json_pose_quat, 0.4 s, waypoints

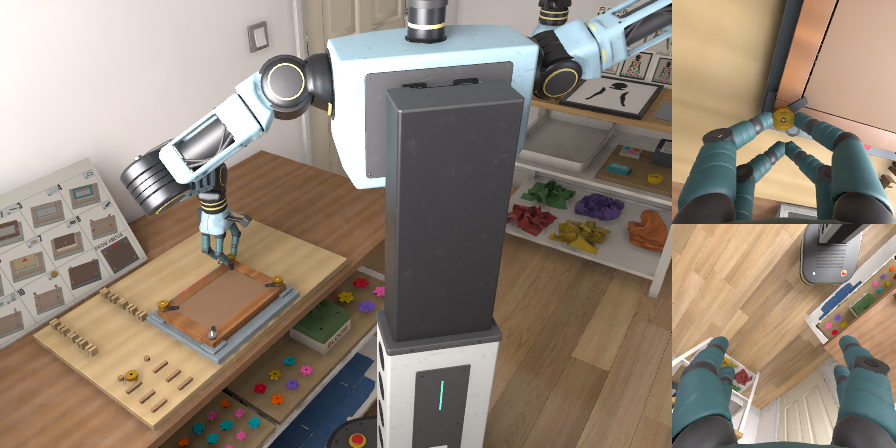R 341 -369 425, 0 0 -100, 0 100 0, 112, tips 19 -66 131, 19 66 131, -19 66 131, -19 -66 131. L 291 418 75, 0 1 -100, -88 48 0, 17, tips 19 16 130, 19 -17 131, -19 -4 131, -19 6 131. Base. Camera -881 272 904, 83 -10 -55, -14 -99 -4
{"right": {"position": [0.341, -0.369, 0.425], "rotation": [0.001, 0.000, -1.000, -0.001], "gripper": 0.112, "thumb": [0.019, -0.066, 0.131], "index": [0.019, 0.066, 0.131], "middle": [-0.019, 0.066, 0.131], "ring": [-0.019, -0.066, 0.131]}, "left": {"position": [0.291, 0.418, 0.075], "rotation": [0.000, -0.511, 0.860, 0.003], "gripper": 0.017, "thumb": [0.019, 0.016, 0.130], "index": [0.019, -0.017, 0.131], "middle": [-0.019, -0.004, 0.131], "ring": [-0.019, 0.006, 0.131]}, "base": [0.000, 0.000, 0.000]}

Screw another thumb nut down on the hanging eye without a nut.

{"left": {"position": [0.301, 0.402, 0.076], "rotation": [0.000, 0.006, 1.000, -0.002], "gripper": 0.003, "thumb": [0.018, 0.000, 0.124], "index": [0.019, 0.008, 0.119], "middle": [-0.019, 0.021, 0.115], "ring": [-0.019, -0.016, 0.117]}, "base": [0.000, -0.001, -0.001]}
